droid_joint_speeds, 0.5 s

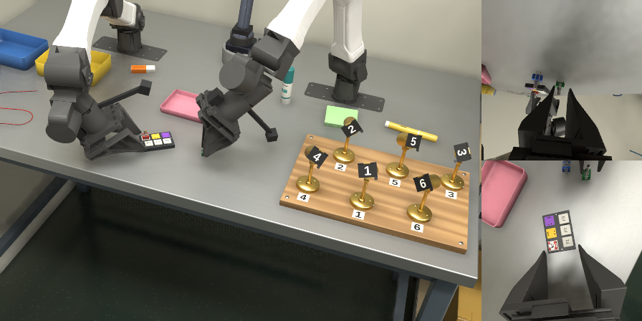R joints 14 58 52 83 62 65, 447 -85 20, -32 41 -86, 81 59 -2, 58. L joints 25 17 117 7 64 -30, 427 65 23, 32 -64 -70, 90 44 1, 25. Camera 1378 396 802, -75 -20 -62, -31 95 7

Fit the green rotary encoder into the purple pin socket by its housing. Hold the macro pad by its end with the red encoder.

[0.00, 0.01, 0.00, -0.02, -0.02, -0.03, 0.23, 0.03, 0.00, 0.00, 0.03, 0.05, 0.01, 0.67]
